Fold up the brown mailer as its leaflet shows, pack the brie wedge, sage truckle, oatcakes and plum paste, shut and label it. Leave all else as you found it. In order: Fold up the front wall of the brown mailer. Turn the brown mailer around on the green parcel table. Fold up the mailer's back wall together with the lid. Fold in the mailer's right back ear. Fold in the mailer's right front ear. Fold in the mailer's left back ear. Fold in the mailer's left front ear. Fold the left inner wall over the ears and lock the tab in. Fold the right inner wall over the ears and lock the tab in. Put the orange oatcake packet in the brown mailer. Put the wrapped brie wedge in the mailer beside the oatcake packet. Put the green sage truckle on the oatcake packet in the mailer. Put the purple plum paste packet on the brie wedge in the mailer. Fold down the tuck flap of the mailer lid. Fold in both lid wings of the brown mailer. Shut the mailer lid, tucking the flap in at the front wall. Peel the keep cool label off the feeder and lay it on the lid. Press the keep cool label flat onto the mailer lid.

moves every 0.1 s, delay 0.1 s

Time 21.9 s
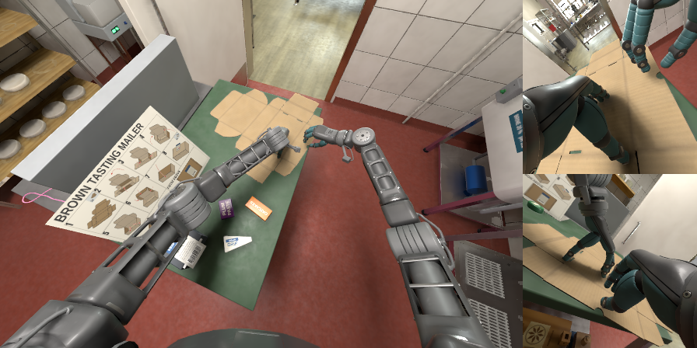C566 R556668364469593521422462550017t515531625i521563626m504563625r488563622e596618257 L524677365501600503476503403096t515513622i522394624m504393625r487393622e453615277 E505566

R506502506t500505500i500494500m500495500r500494500 L489482500
R501501501t500505500i500494500m500495500r500494500 L481468500t500496501m500501500
Rt500505500i500494500m500495500r500494500 L471464497t499501500m500501499
R499500500500500500500t500505500i500494500m500495500 L466473494t499503500
Rt500505500m500495500 L470481494t499504500
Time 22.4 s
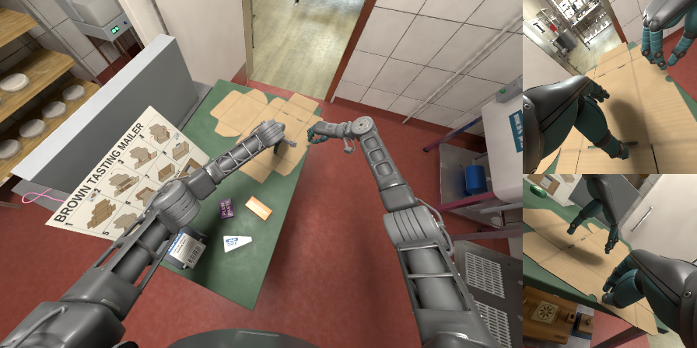C566 R559669367479597515418474551001t515538625i521554626m504555625r487554622e593613263 L517667364501600503476503403096t516508623i522394624m504393626r487393622e443615278 E505566

Rt500508497i500494498m500497499 L481488496t500502500
Rt502519492i499488495m501495497 L492494498
Rt502520492m501495497
Rt502513495i499491496m500497499
Rt501503499i499497499m500499500
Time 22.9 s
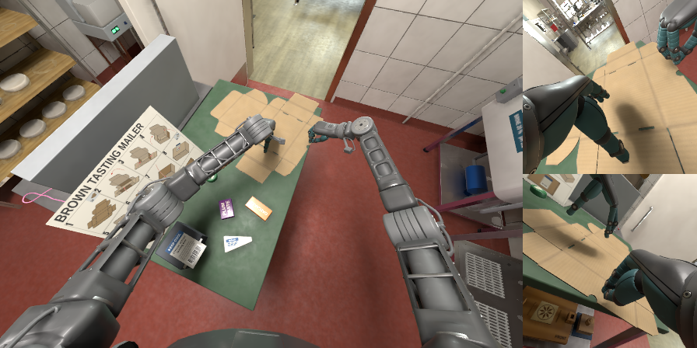C566 R559669367479597515418474551000t514545623i522551626m504550624r488551622e593613263 L508662362501600502476502403096t515512623i522394624m504393625r487393622e433616277 E505566

Rt500501499i499497499m500500501 L500500501
Ri499497499m501500500
R499500501
Rm500499499
hold
hold
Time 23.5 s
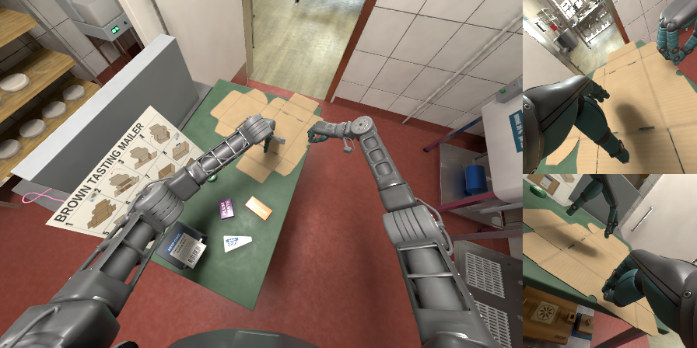C566 R559669367479597515418474551000t514542624i522551626m505550625r488551622e593612263 L508662363501600502476502403096t515512623i522394624m504393625r487393622e434616277 E505566

R506502492502501503500i500498499 L481502507500499502500
R511503485504503507500t500497500i500503500m500505501r500505500 L462505514500497504500e481495502
R515505480505504509500t500486501i501514502m500511501r499514501e524518470 L449506517499496506500
R513504481506503509500t500478501i501521501m500522501r500518500e521516471 L451506516499497506500
R515503483506503508500t500480500i499516500m500516500r501513499 L451505518499497505500
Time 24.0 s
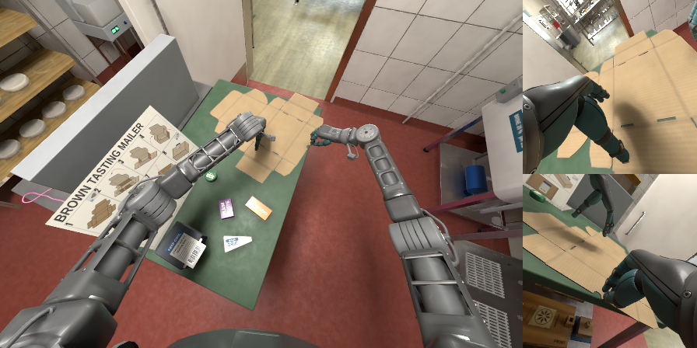C566 R562670363472594520422466553002t514538624i522556626m504555625r487557622e599618256 L496663367496600502479501402096t515512623i522394624m504393625r487393622e428614278 E505566

R514503482506503508500i499511499m500513500r501509499 L451505518500497505500
R514503481506504508500i499505499r500507500 L451505518500496505500
R514504481506504509500t501499500 L452506517499496505500
R514504482506503509500 L452506517499496505500
R514504483506503508500 L451505518500497506500
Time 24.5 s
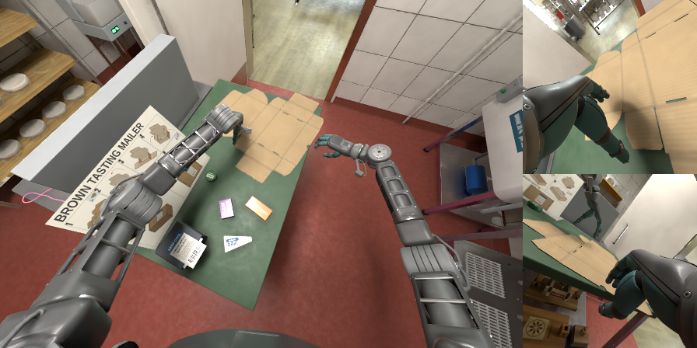C566 R569671354461586532432450553041t514519624i521574626m504574626r488574622e606625241 L470666375487599500485498401096t515512623i522394624m504393625r487393622e420612278 E505566

R513506483505504508500 L451505518500497506500
R512508484505504507500 L452507517499497505500
R509514488504502505500 L455512516499496505500
R504518494502501503500 L461517514500497504500
R501517498 L477522509500498503500
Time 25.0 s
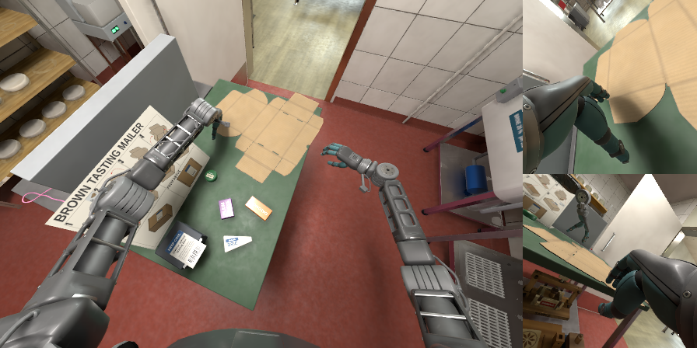C566 R576674346453577542442437551041t515519624i521575626m504575626r488575622e606631230 L445669384478598497491495401096t515512623i522394624m504393625r487393622e417609279 E505566

R500512499 L491523504
R501507500 L505516501
L510507501
L516502501
L521502500i501500500
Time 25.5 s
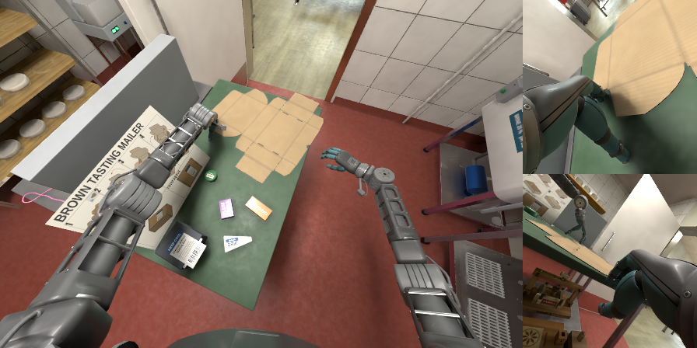C566 R576680346452577543443436551041t515519624i521575626m504575626r488575622e603633231 L440677387476597497493495400096t515512623i520394624m504393625r487393622e422609280 E505566

L524502499
L525502500m501501501e516494505
L525502500
L525502500i503500500
L521502499
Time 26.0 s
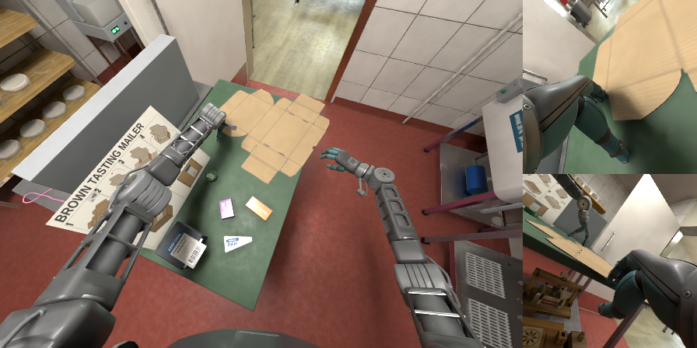C566 R576680346452577543443436551041t515519624i521575626m504575626r488575622e603633231 L450677387475597497493496400096t515512623i519394624m503393625r487393622e429608282 E505566

L516502498i503500500
R500500499 L509502498
L505502498m502501500
hold
hold
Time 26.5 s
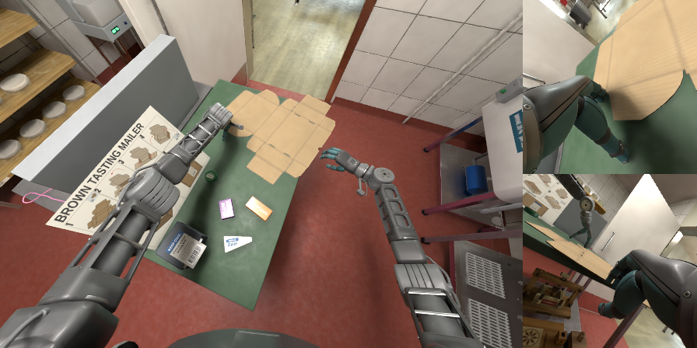C566 R576680346452577543443436551041t515519624i521575626m504575626r488575622e603633231 L456677388475597498493496400096t515512623i521394624m504394625r487393622e434607283 E505566

Li502501500
hold
R502500499
Li502504501
Li502506502
Li501508503
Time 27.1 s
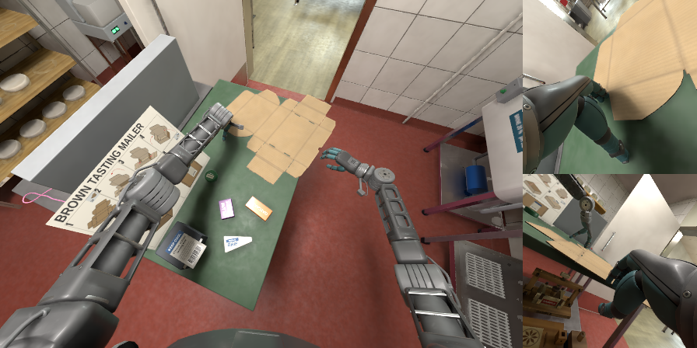C566 R576680345452577543443436551041t515519624i521575626m504575626r488575622e604633231 L456677388475597498493496400096t515512623i521394624m505394625r487393622e434607283 E505566

Li501509503
L502499497m499500500
R499500500 L504484496499501499500
R498500500 L509469495499502498500i501506501m499499500
R497500502 L525471492500503496500i500498500
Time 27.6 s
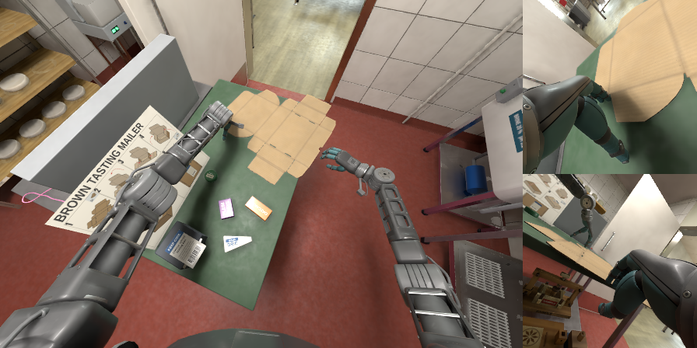C566 R576680345452577542443436551041t515519624i521575626m504575626r488575622e603633231 L458673387476597497493496400096t515512623i522403626m504394625r487393622e432607283 E505566

R497500502 L542486486500504495500i499492498
R499500501 L553499480500505495500i499492498
R499500500 L554500480500505494500i499495498
R497500501 L552499482500504494500
R496500502 L551499482500504494500e514504498
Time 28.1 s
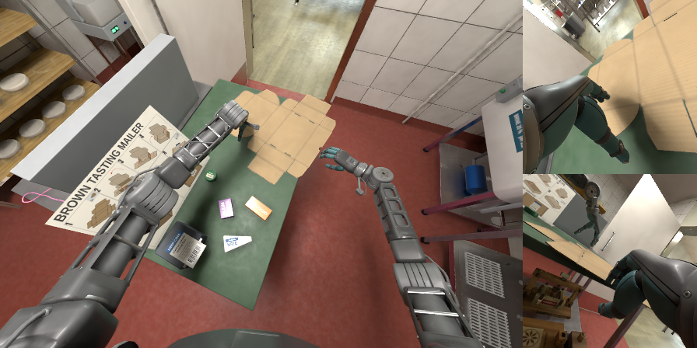C566 R575680346452577542443436551041t515519624i521575626m504575626r488575622e603633232 L480668380485599499485497401096t515512623i521397625m504393625r487393622e432610281 E505566

R498500501 L552500482501504494500i500497499
R498500501 L552500481501505494500
R498500501 L553500482500505494500
R498500502 L551502482500505494500
R498500502 L546511484501504495500
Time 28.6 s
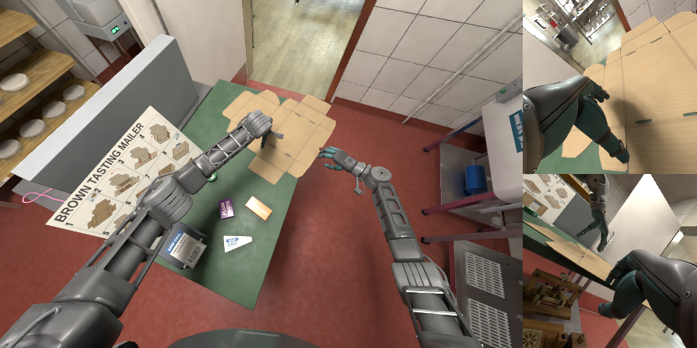C566 R573680347452577542443436551041t515519624i521575626m504575626r488575622e602633232 L508668371495600501477500403096t515512623i521395625m504393625r487393622e441612280 E505566

R496500503 L536522487501503495500
R487500508 L521528492
R478499515 L507527497
R472499520 L500517501
R473500520
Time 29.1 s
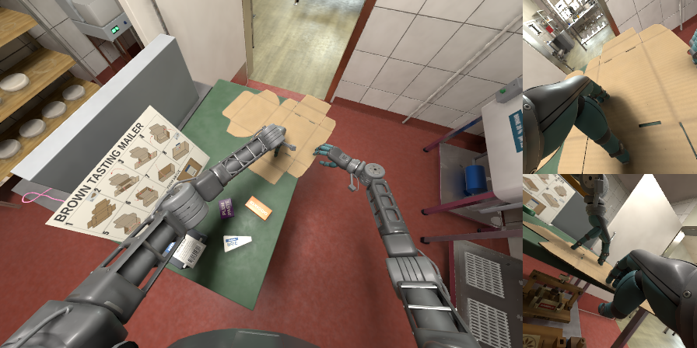C566 R567680351452577542443436551041t515519624i521575626m504575626r488575622e599633235 L521677366501600503473503404096t515514623i521395625m504395625r487393622e451615277 E505566

R478501516e489497517
R484500511 Lt500496501m500496500
R492499506
Lt500495502m500495501
R500500499 Lt500494502
